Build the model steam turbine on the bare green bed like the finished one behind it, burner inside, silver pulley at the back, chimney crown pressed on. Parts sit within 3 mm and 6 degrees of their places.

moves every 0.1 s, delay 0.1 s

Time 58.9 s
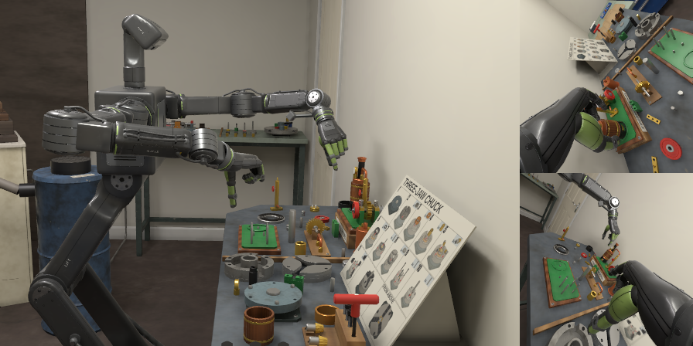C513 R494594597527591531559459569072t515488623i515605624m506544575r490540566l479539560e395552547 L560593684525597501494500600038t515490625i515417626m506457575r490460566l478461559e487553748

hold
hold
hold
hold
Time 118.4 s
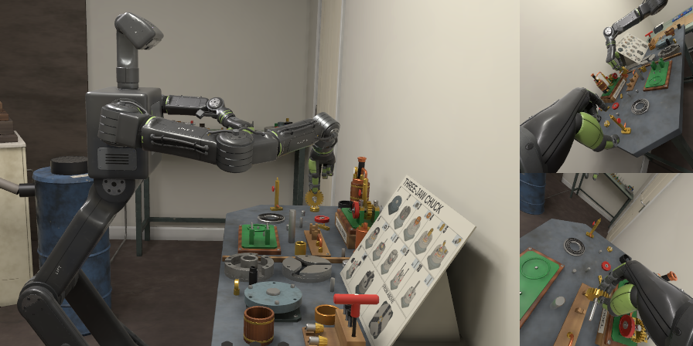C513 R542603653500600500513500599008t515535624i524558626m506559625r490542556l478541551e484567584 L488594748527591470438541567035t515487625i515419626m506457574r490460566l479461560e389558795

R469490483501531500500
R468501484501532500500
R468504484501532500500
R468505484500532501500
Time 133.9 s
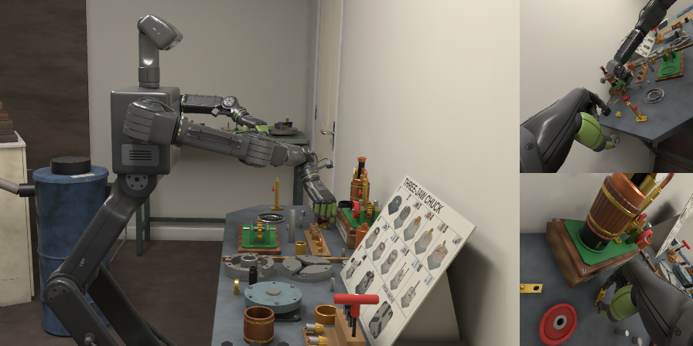C513 R555640681501600501555501416016t515525624i515567625m506543566r490540559l479540554e498575639 L501594764527591470438541567035t515487625i515419626m506457574r490460566l479461560e403558812

R498476499m500501498r500501498l500501498
R498460498500499500500
R497450497500497500500t501506499m500501498
R492448491500490500500r499501499l500501499e507470475
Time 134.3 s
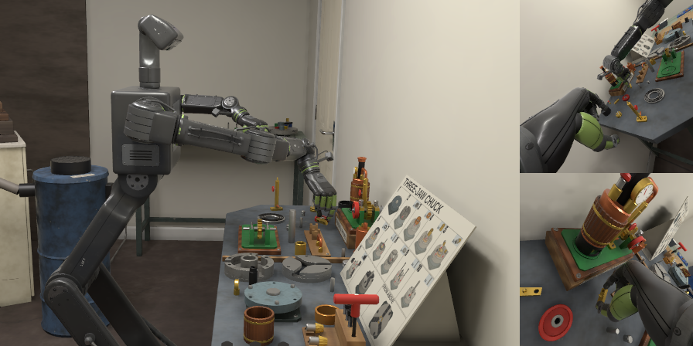C513 R554631681501600501555501417016t515525624i515567625m506544564r490542557l478541552e499571636 L501594764527591470438541567035t515487625i515419626m506457574r490460566l479461560e402558812

R486453485500482500500
R482466480499475500500
R479480477499470501500
R478491477500468501500
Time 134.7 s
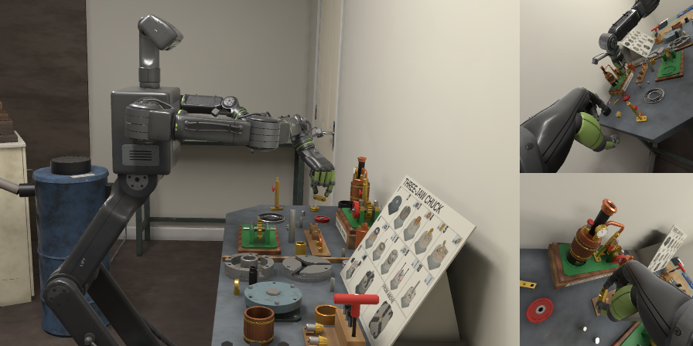C513 R550612676501600501574500433016t515525624i515567625m506545563r490542556l478542551e501560620 L501594764527591470438541567035t515487625i515419626m506457574r490460566l479461560e402558812

R478496477500467501500
R477498478500467501500e483496448
R477498478500468501500e479494448
R478498478501468501500e475495450
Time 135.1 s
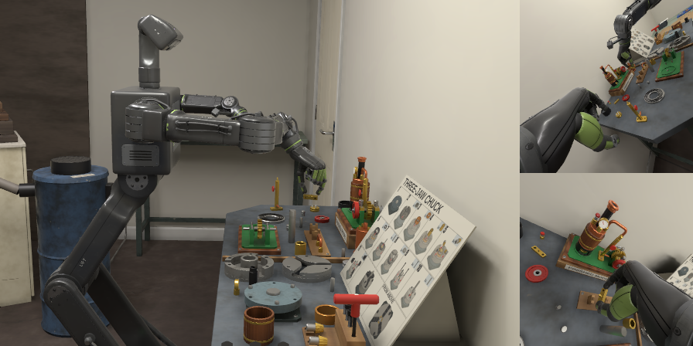C513 R541609666501600500597500475016t515525624i515567625m506545563r490542556l478542551e496558597 L501594764527591470438541567035t515487625i515419626m506457574r490460566l479461560e402558812

R478499477501468501500
R478497477500468500500
R478497478500467500500
R478498478500467501500
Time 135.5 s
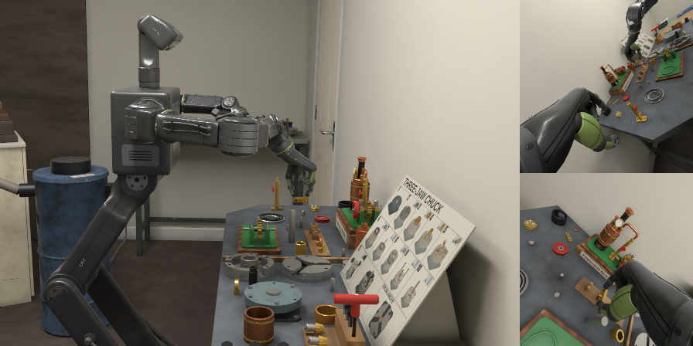C513 R532609656500600500597500522016t515525624i515567625m506545563r490542556l478542551e485557576 L501594764527591470438541567035t515487625i515419626m506457574r490460566l479461560e402558812

R478498477501468501500
R478497478501468500500
R478497478500467500500
R478497477500467500500e474496482
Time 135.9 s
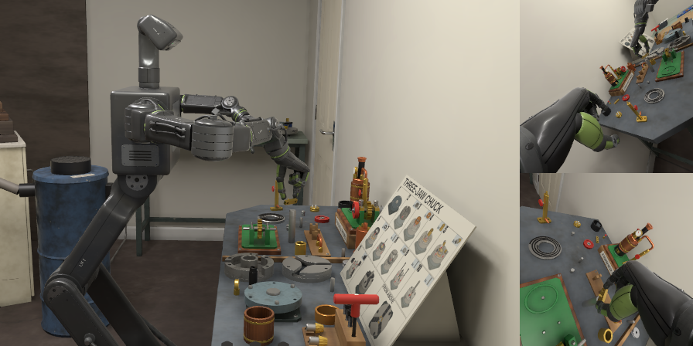C513 R523608647500600500576500565016t515525624i515567625m506545563r490542556l478542551e471557562 L501594764527591470438541567035t515487625i515419626m506457574r490460566l479461560e403558812

R479498477500467500500
R479498478500467501500
R479500478500468501500
R480505480500469500500
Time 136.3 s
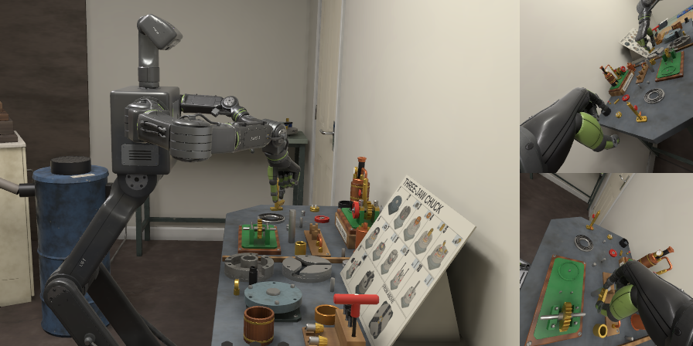C513 R514607637500600500537500593016t515525624i515567625m506545563r490542556l478542551e460556555 L501594764527591470438541567035t515487625i515419626m506457574r490460566l479461560e403558812

R482513482500473500500
R489521488499483500500
R495525495499493500500
R498521499
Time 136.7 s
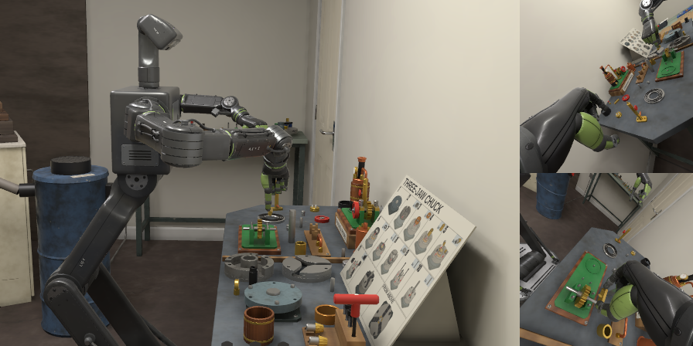C513 R508613630500600499502501600016t515525624i515567625m506545563r490542556l478542551e457559553 L501594764527591470438541567035t515487625i515419626m506457574r490460566l479461560e403558812

R499513499
R500506500
R499501500
Rt500506499i501494499r500501499
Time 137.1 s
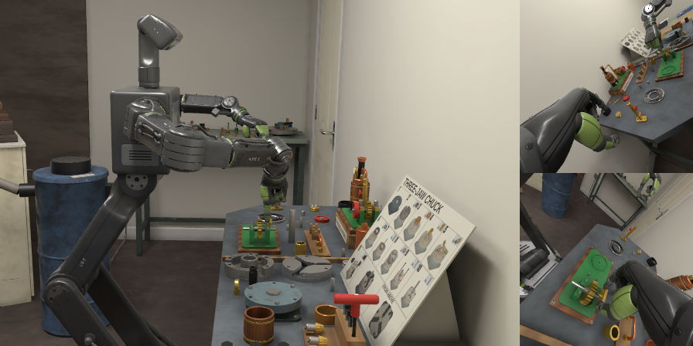C513 R508619629500600499500501600012t516528624i515565624m506545563r490542556l478542551e458561554 L501594764527591470438541567035t515487625i515419626m506457574r490460566l479461560e403558812

R499499499
Rt499500501i499500501m500499512r500498510l501497509
Rt499499502i499501502
Rt499500502
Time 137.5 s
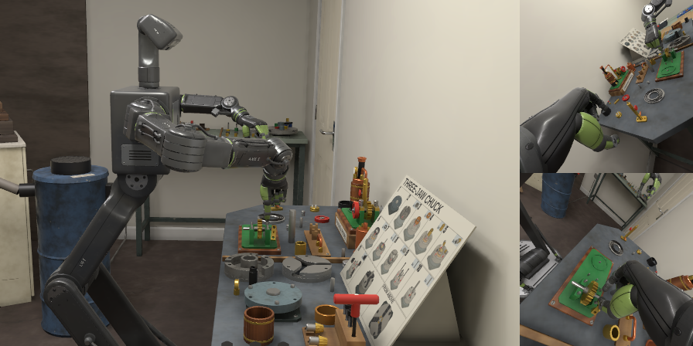C513 R508619629500600499500501600004t516533623i516560624m506544565r490542557l478541552e458561554 L501594764527591470438541567035t515487625i515419626m506457574r490460566l479461560e403558812

Rt500503501i501497501r500500503
Rt500506500i501494500
Rt500506500i501494500
Rt500506500i501493500
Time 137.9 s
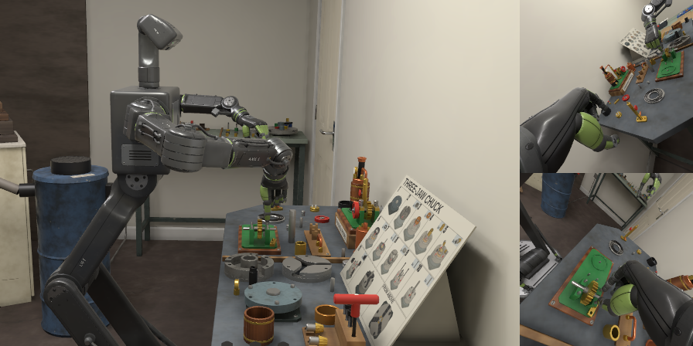C513 R508619629500600499500501600003t515534625i516559626m506544575r490540566l479539560e458561554 L501594764527591470438541567035t515487625i515419626m506457574r490460566l479461560e403558812

Rt500505500i500494500
Rt500506499i500495499
Rt500505498i501494498m500500499r500500499
Rt501509497i502490497m500500497r500500497l500500497
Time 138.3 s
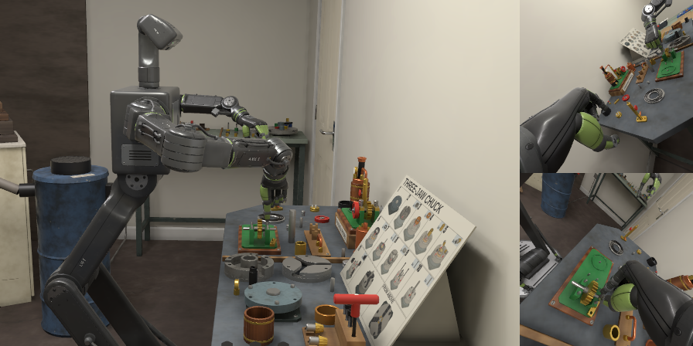C513 R508619629500600499500501600000t515540625i516553626m506544575r490540566l479539560e458561554 L501594764527591470438541567035t515487625i515419626m506457574r490460566l479461560e403558812

Rt500505498i501494498l501500497
Rm500500497r500500497
R500496499500500501500t500501499i500498499
R501489499501501504500t500489501i498517503m500500501r500500501l500500501
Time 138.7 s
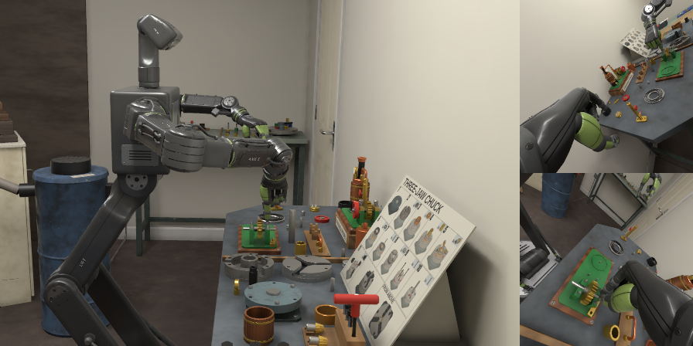C513 R508619629500600499500501600000t515539625i517550625m506544571r490540563l479539557e458561554 L501594764527591470438541567035t515487625i515419626m506457574r490460566l479461560e403558812

R504492497502504510500t500478500i498527502m500500503r500500502l500500502
R508505495502507518500t501477500i498530501
R511515494503508523500t500479499i499523498m500500502r500500502l500500502
R512518493503508523500
